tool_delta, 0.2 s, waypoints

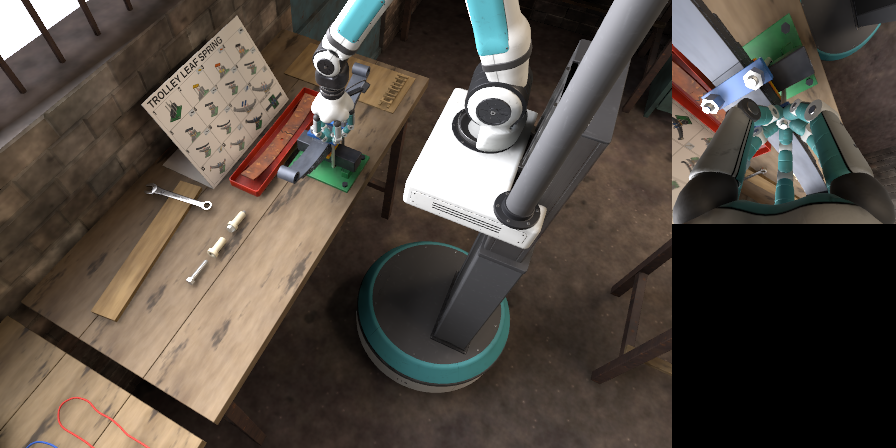R -11 906 851, 0 100 0, -36 0 -93, 12, tips 0 -14 145, 12 -6 145, 9 10 145, -6 13 144, -15 -2 145. Base. Camera 1923, 0 85 53, 100 0 0

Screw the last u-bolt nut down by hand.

R500499498499500533489t500515491i480508486m485487487r507481487l525499484 B500500500
